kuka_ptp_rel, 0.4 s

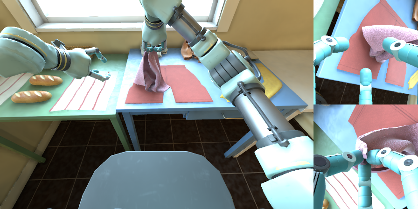R joints 87 2 -53 80 97 -137 -75, 642 16 1046, 57 4 -82, -82 -6 -58, 5, tips 0 -12 145, 9 4 144, -9 3 144. L joints 103 64 -90 128 85 -69 -111, 537 220 1010, 70 -32 -64, 58 -26 77, 50, tips 0 33 147, 28 -16 147, -28 -16 147. Torso joints 262. Base. Head 0 49. Camera 104 2 1294, 66 0 -75, 0 -100 0

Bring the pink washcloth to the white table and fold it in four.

R: PTP_REL {A1 3.78, A2 2.34, A3 -0.67, A4 5.07, A5 2.97, A6 -1.58, A7 3.33}
R: GRIP(0.0)
L: GRIP(49.4)
